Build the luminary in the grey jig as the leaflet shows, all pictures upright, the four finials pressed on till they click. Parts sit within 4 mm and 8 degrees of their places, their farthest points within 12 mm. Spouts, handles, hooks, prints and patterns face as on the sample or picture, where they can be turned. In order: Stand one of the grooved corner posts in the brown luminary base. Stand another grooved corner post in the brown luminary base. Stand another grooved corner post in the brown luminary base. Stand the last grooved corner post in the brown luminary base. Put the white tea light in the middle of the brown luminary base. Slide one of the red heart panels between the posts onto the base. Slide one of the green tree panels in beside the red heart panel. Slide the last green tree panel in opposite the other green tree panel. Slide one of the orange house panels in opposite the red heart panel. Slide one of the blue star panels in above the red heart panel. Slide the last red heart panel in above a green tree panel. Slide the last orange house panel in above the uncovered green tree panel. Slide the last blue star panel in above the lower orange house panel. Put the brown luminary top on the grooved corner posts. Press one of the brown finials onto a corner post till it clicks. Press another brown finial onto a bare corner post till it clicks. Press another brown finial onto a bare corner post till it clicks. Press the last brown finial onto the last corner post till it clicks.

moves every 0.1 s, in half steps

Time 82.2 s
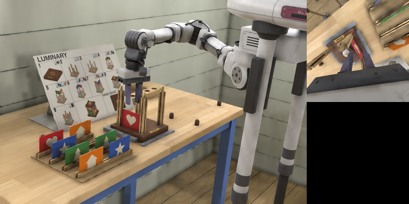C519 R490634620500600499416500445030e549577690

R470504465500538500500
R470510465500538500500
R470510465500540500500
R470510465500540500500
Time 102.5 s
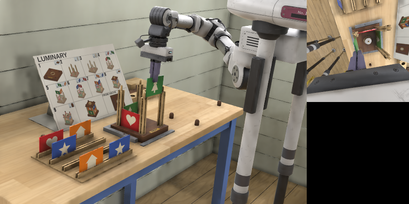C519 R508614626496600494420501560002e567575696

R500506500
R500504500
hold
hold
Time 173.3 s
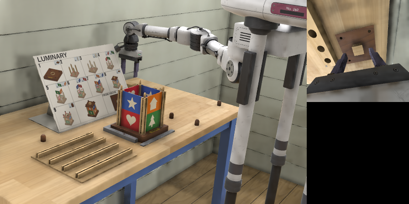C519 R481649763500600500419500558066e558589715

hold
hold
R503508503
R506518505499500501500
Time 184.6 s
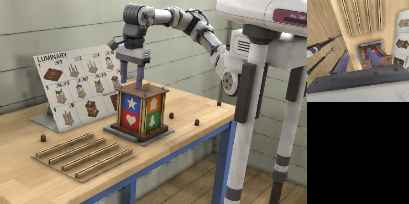C519 R489609595499600500420500560056e543564667

B487522500
B491515500
hold
hold
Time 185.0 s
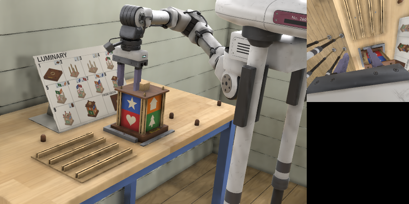C519 R487609587500600500420500560056e541564659

hold
hold
hold
hold
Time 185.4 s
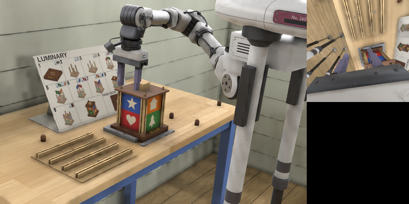C519 R487609588499600500420500560056e541564660

hold
R501486501500500500486
R503470505
R513462525
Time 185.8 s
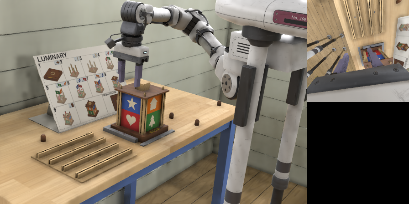C519 R488605589499600500420500560054e542563659

R523464547
R535486572
R543512590
R547526598e604530539
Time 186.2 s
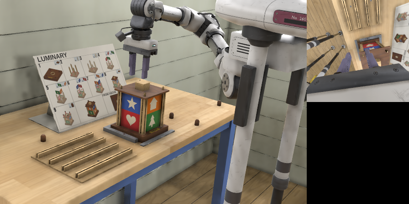C519 R495603605499600500420500560042e555566666

R548528599e615516527
R550526598e613518520
R550526598e615510509
R548528599e608516502
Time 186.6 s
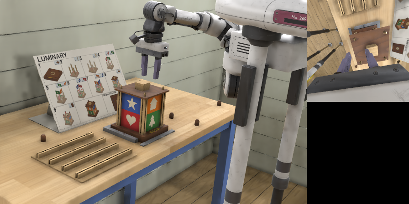C519 R506609626499600500420500560042e579570670

R548528599e606510493
R548528599e598506486
R548526599e590516486
R550526598e581512481
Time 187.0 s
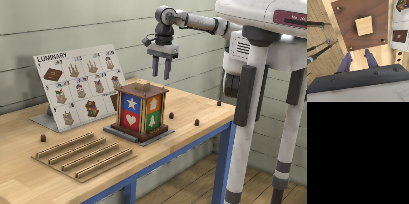C519 R516615646499600499420500560042e601573668

R548528599e575502476
R548530599e562508478
R547534595
R542550585
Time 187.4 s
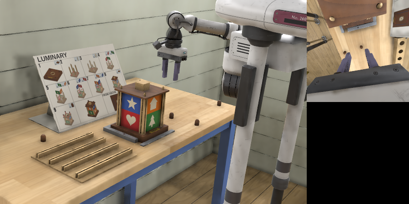C519 R526622667499600499420500560042e615576664

R535570574
R526590552
R514602529
R505606512
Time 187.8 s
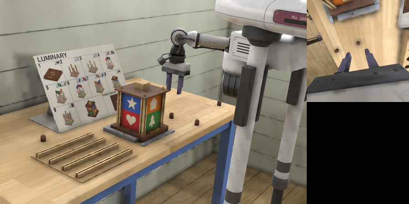C519 R531641676500600499420500560042e620587663

R500598503
R500574500
R500546500
R500522500
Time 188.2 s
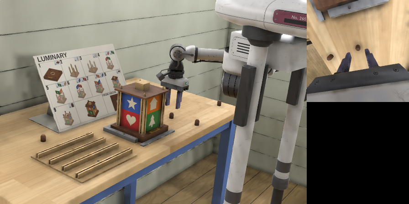C519 R531655676500600500420500560042e621595664

hold
hold
hold
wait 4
R499510501
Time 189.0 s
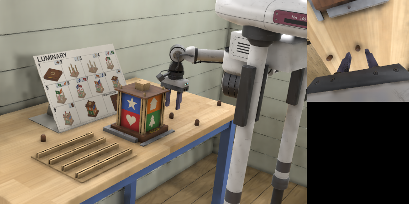C519 R531656676499600500420500560042e621595664

R499522501
R500536500
R501544499501500499500
R500540500
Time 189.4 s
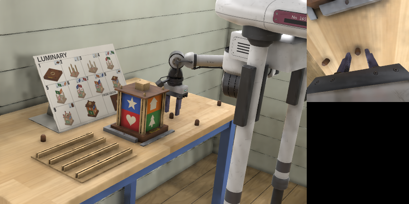C519 R531664676500600500420500560042e621598664

R500528500
hold
R500504500
hold
R500500500500500500460
R500500500500500500460
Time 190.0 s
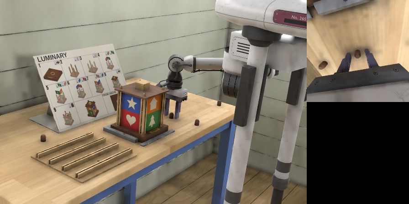C519 R531666677500600500420500560042e620600664

R500500500500500500460
R500500500
R500500500500500500466
hold
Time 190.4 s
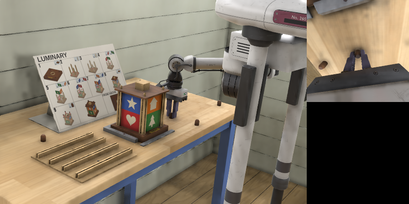C519 R531666677500600500420500560018e620600664

hold
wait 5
R500486500
R500466500e500488500
R499436499e501476501
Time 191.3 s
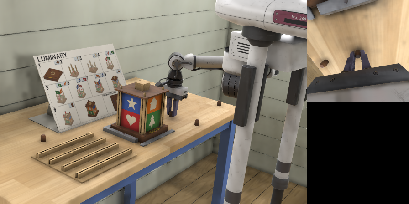C519 R531663677500600500420500560018e620598664

R496412496
R477402487
R458406476
R440414465
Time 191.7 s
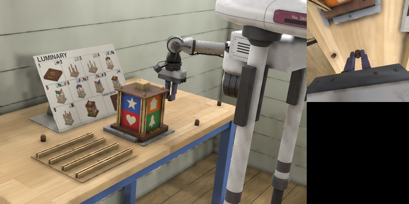C519 R526644674500600501420500560018e616589666

R431420460
R428424460
R428424460
R428424460
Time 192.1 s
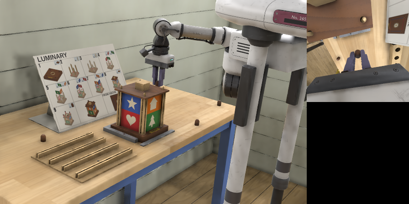C519 R512627666500600500420500560018e601579670

R431428460
R440444465
R455464473
R471492485
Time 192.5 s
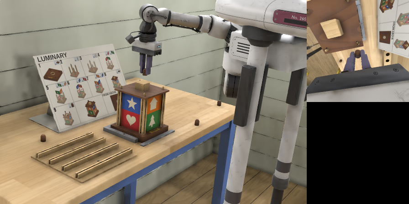C519 R499615658501600500420500560018e587571670

R487514494
R496516499
hold
hold
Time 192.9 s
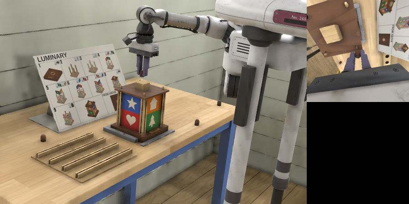C519 R497617658500600500420500560018e585572671

hold
R497506495
R491510489
R492512491
R497514495
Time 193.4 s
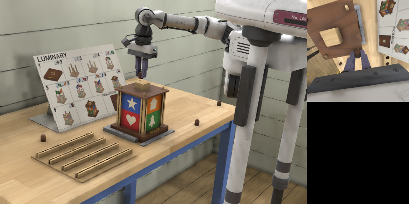C519 R496619656500600500420500560018e584572671

R499514499
R500516500
R500516500
R500516500
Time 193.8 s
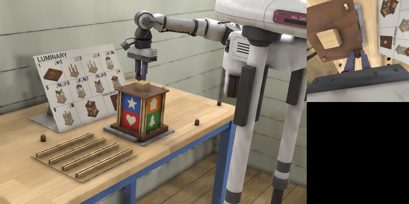C519 R496622656500600500420500560018e584574671

R500516500
R500516500
hold
hold
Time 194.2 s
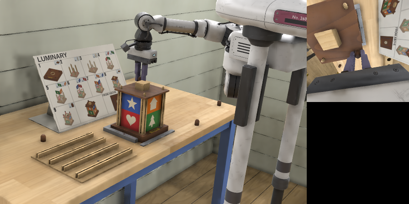C519 R496623656500600501420499560018e584574672

R501510501
R501504501
hold
hold
R500498500500500500509
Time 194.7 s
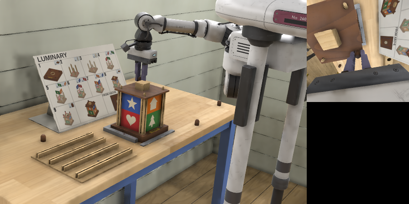C519 R496623656500600500420500560018e584574671

R500492500
hold
hold
R500496500500500500509
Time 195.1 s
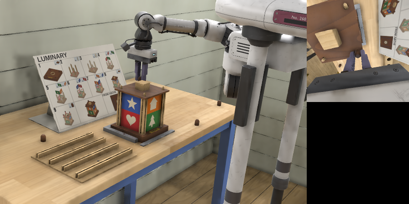C519 R496622656500600500420500560019e584574671

hold
hold
hold
R500498500500500500512
hold
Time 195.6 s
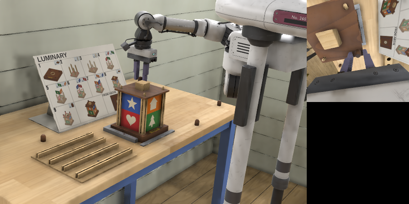C519 R496622656500600500420500560030e584574671

hold
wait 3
R500486500
R500468500500500500512
R503444500
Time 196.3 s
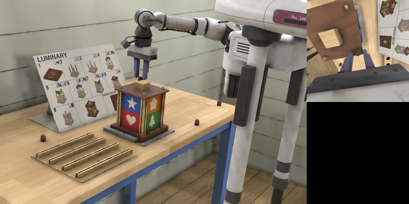C519 R496619656500600500420500560030e584572671

R506434500
R524456503
R544490505
R571524507
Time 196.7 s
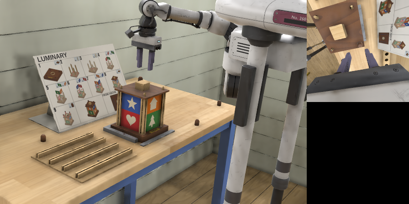C519 R501610656500600500420500560042e589569669

R590544510
R600554511
R601554510
R602554508
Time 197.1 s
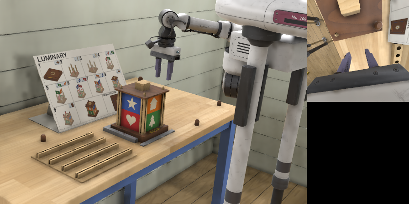C519 R521620658500600500420500560042e610577666

R601554510
R601554510
R600556511
R593564510
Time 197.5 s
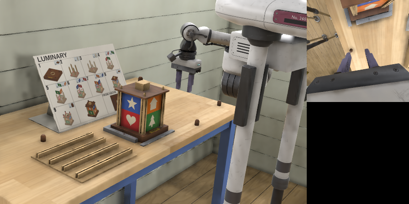C519 R542632660499600500420499560042e632587656

R583574509
R561586506
R541590505
R523572502
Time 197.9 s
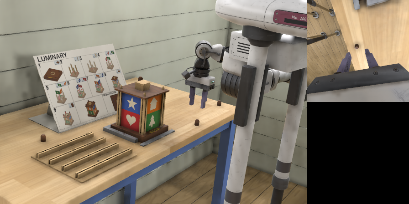C519 R556649662500600500420500560042e645598645

R510546501e506532490
R500522500e501520499
R500508500e500504500
hold
